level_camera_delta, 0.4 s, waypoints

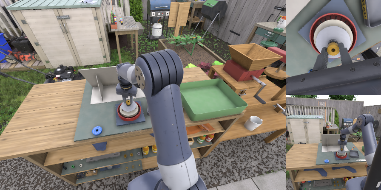R -89 563 519, 0 100 0, 99 0 -17, 29. Base. Camera 690, 0 70 72, 100 0 0

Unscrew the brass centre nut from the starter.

R500500501500396500471 B500500500
